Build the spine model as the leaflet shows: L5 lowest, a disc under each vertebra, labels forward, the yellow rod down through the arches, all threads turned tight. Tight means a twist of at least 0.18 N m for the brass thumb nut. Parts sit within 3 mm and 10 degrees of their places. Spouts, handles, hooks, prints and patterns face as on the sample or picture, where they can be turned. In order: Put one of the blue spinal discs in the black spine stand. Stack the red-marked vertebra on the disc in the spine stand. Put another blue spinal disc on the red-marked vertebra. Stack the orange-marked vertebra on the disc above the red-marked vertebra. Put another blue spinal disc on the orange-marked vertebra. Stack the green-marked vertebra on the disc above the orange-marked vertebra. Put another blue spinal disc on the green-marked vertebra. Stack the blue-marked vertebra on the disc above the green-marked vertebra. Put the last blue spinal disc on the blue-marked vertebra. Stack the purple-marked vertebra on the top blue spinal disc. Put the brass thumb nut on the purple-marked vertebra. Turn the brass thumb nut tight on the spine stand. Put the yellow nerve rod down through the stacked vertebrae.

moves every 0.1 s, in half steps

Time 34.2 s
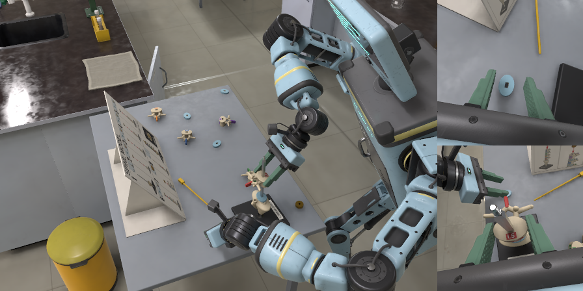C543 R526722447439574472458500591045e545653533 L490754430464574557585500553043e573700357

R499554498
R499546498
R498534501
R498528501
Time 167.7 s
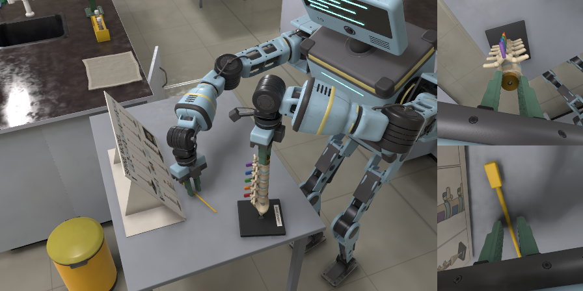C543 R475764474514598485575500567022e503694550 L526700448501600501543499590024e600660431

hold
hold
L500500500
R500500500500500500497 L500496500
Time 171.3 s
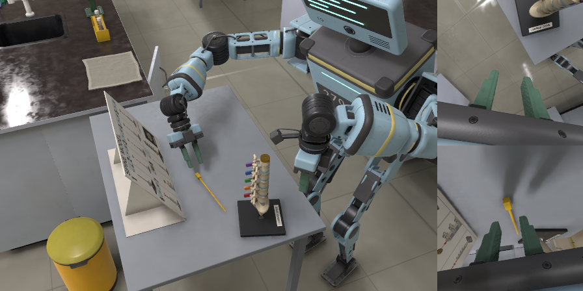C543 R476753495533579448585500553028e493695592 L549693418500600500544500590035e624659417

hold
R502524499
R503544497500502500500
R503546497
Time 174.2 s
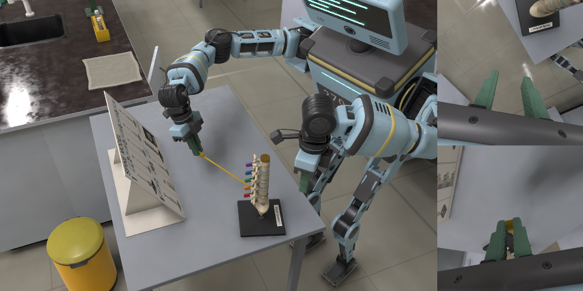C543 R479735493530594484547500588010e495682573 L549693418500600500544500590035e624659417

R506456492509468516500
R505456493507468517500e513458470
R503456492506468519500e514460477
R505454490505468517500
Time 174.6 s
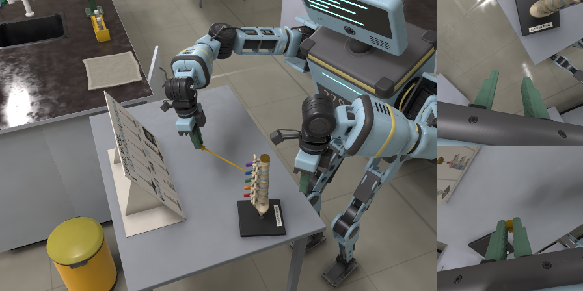C543 R480725491519598495524500597010e498673567 L549693418500600500544500590035e623659417

R505456490505470517500
R504456489503470519500
R502456490503468519500
R504456489500468518500
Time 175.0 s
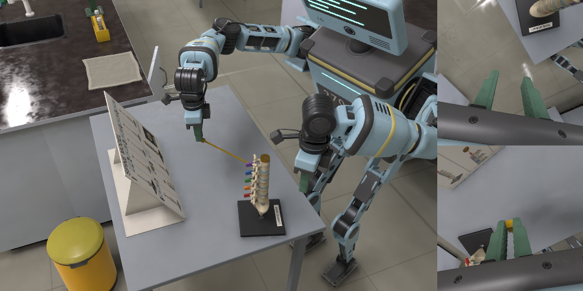C543 R481716489506600501500499600010e501667563 L549693418500600500544500590035e624659417

R504456489499470520500
R504454486497468518500
R504454486497468518500
R504456486496470517500
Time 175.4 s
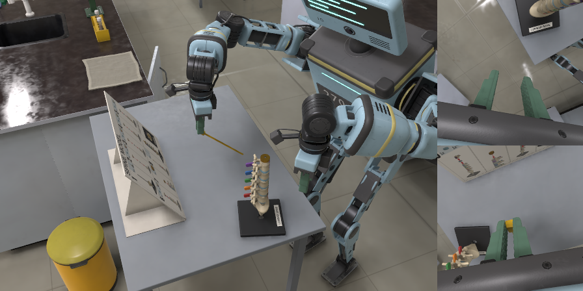C543 R482706486491600498476499597010e503661562 L549693418500600500544500590035e624659417

R504456486495470518500
R504454486495468518500
R504454486493468517500
R504454483490468516500
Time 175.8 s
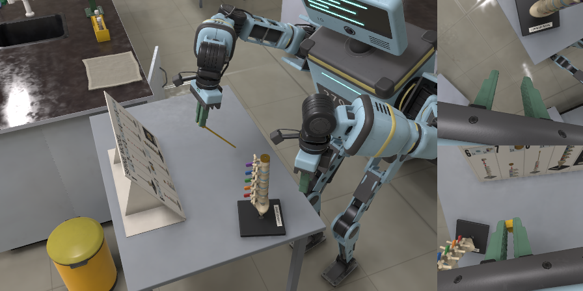C543 R483696483480597490453499588010e505656564 L549693418500600500544500590035e623659417

R505454482490468516500
R507454483489470515500
R507454483489470515500
R505452482488468513500
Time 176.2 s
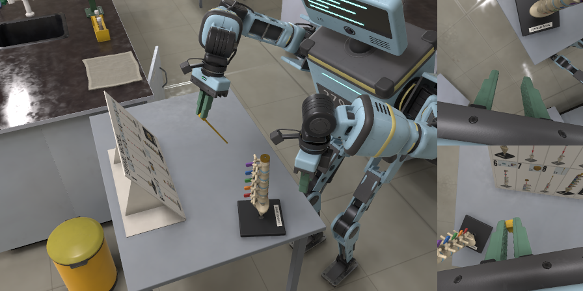C543 R484685479473593476434499575010e506652567 L549693418500600500544500590035e624659417

R507454483486468512500
R508452482485468513500e500488521
R508452482485470513500e500488518
R510452481485468510500e499494517
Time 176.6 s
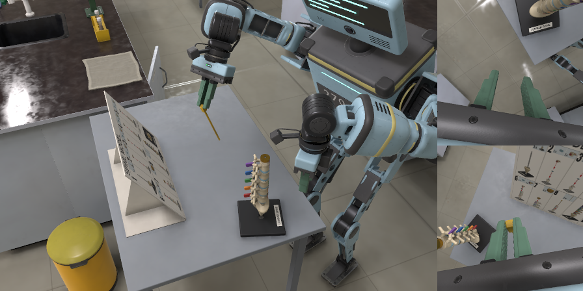C543 R486674475472587460418500557010e506650571 L549693418500600500544500590035e624659417

R510456481484468509500
R508454482484470509500
R510452484483470507500
R511452482481468506500
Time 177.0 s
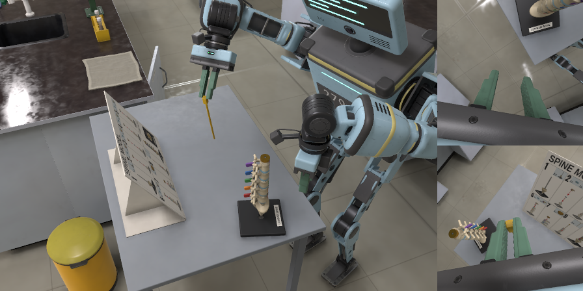C543 R488664471479579443406500535010e505650574 L549693418500600500544500590035e624659417

R513452481481468506500
R514452483481468506500
R514452483481468503500
R512454484481470503500
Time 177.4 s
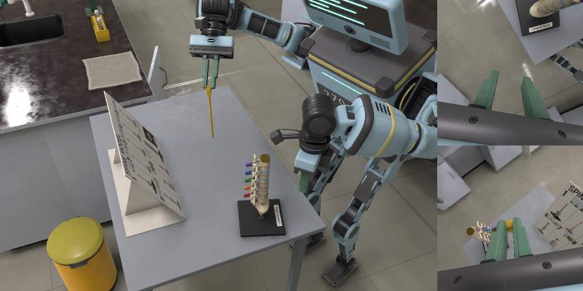C543 R491654467492570429401501511010e504652574 L549693418500600500544500590035e624659417

R512452484481470503500
R511462488484476500500
R505484493
hold
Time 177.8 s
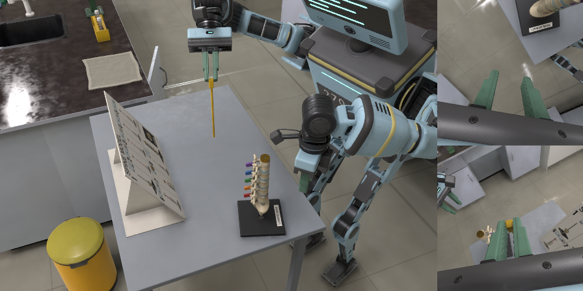C543 R493647465502563423400500498010e503654572 L549693418500600500544500590035e624659417

R500500500500500500500
hold
R500500500
R515500492
R541502477
R565502462
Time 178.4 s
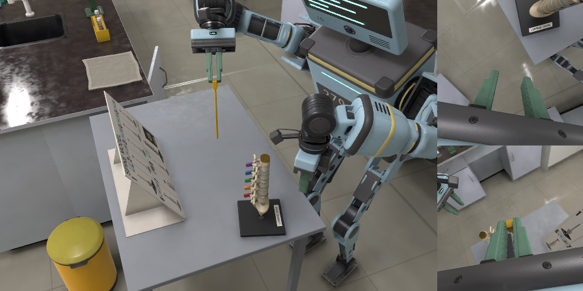C543 R497648463502563423400500498010e504653571 L549693418500600500544500590035e624659417

R580502451
R584502450498498501500
R580504454e523478469
R568502462e523478472
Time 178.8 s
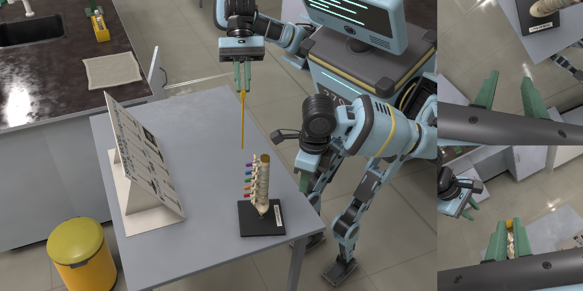C543 R514648453502563422400500497010e508650564 L549693418500600500544500590035e624659417

R556500470
R537508478
R515524490
R502530499
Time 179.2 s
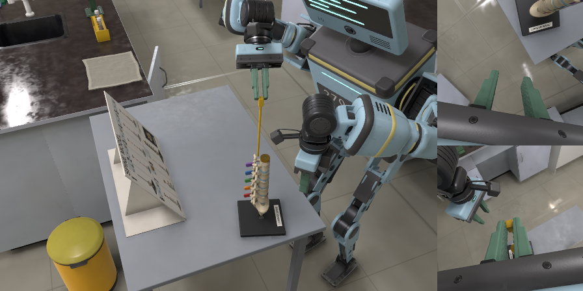C543 R523651448502563422400500497010e510648560 L549693418500600500544500590035e624659417

R498530501
R498528501
R500528500
R500528500
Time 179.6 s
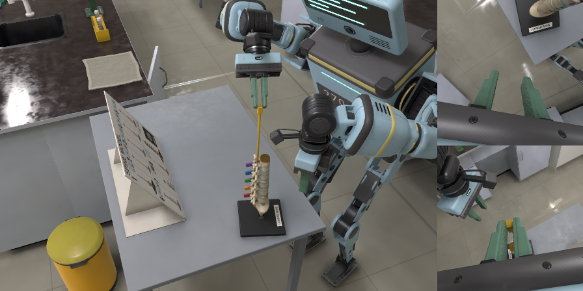C543 R523657448502563422400500497010e508651562 L549693418500600500544500590035e624659417

R500530500
R500536500
R500544500
R500554500
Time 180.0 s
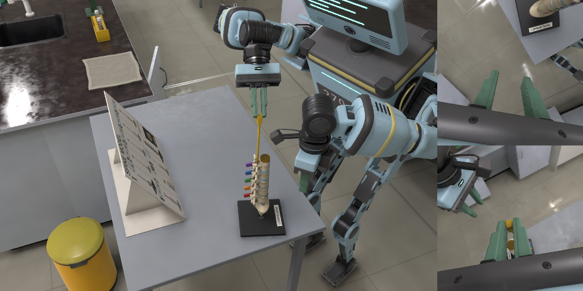C543 R523665448502563422400500497010e506655563 L549693418500600500544500590035e624659417

R498562501
R498564501
R500566500
R500560500e491518505
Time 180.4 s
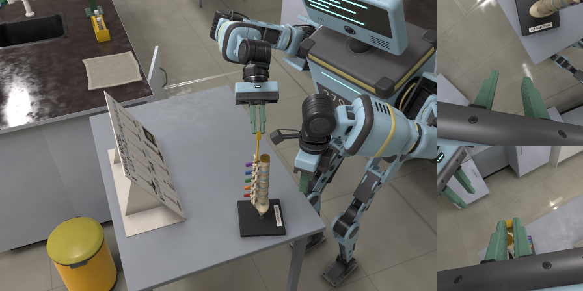C543 R523679448502563422400500497010e503661565 L549693418500600500544500590035e624659417

R500556500
R501550502
R501544502
R500532500
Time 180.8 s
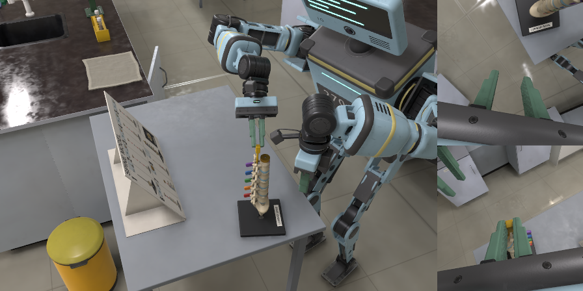C543 R523690448502563422400500497010e501665566 L549693418500600500544500590035e624659417

hold
hold
hold
R497502500
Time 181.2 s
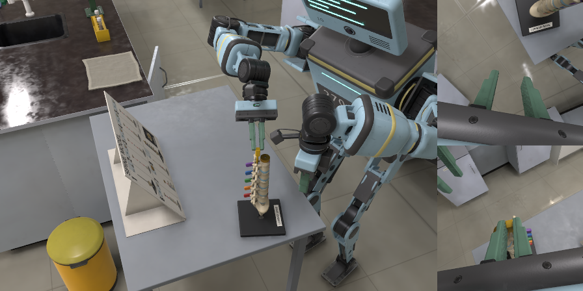C543 R523692448502563422400500497010e501666566 L549693418500600500544500590035e624659417

R496506498
R497510500
R499512498
R497512500502500499500
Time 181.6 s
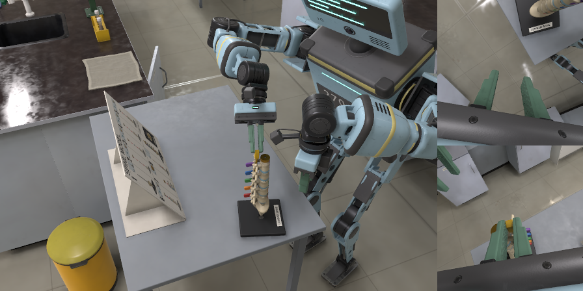C543 R522694448502563422400500497010e500667565 L549693418500600500544500590035e624659417

R497510500500500497500
R496508501500502497500
R496506501 L500500500
R496506501500500497500
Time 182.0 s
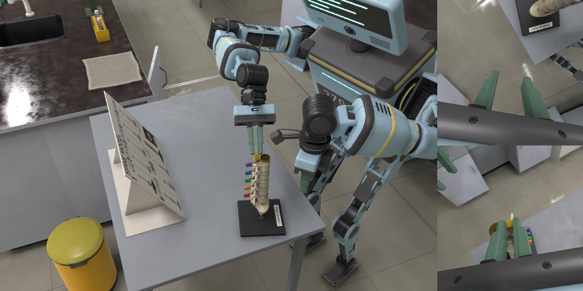C543 R522695448503563422400501497010e500668565 L549693418500600500544500590035e624659417

hold
hold
R497504503500502497520
hold
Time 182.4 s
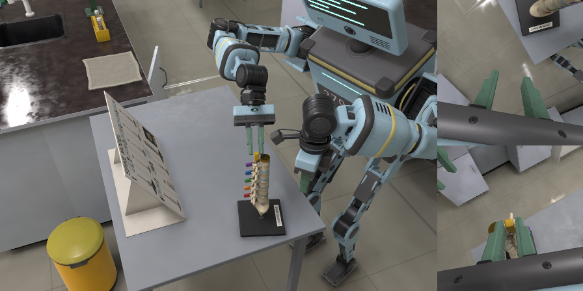C543 R522696448503563422400502498023e500668566 L549693418500600500544500590035e624659417

hold
R502498499
R503496500
R501488513
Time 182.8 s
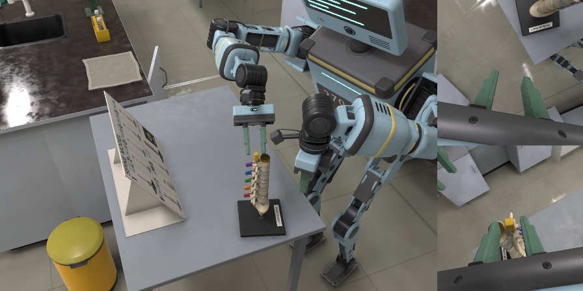C543 R522695448504563422400503498030e500668566 L549693418500600500544500590035e624659417

R498480525
R499470535
R499464541
R500456540
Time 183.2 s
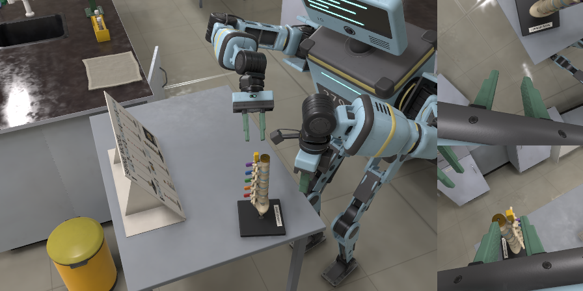C543 R521688456503562422400503498030e499666572 L549693418500600500544500590035e624659417

R500450537e502474533
R499454530
R501464523
R501480513
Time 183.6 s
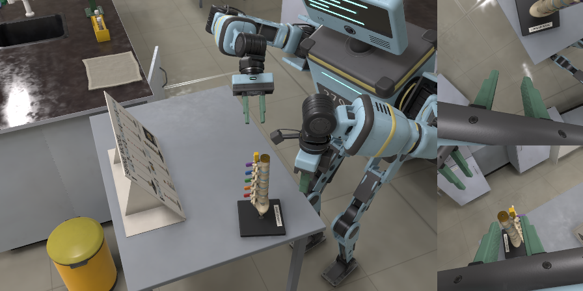C543 R521679462503563422400503498030e499661578 L549693418500600500544500590035e624659417

hold
hold
hold
R500500500
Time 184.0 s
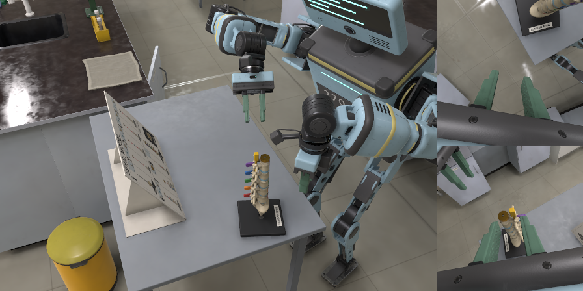C543 R521679463503563422400503498030e499661579 L549693418500600500544500590035e624659417

hold
hold
hold
hold
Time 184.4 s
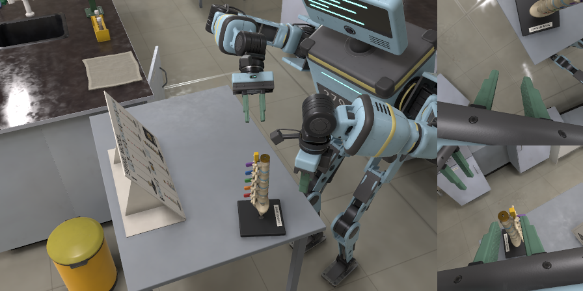C543 R521679463503563422400503498030e499661579 L549693418500600500544500590035e624659417

done
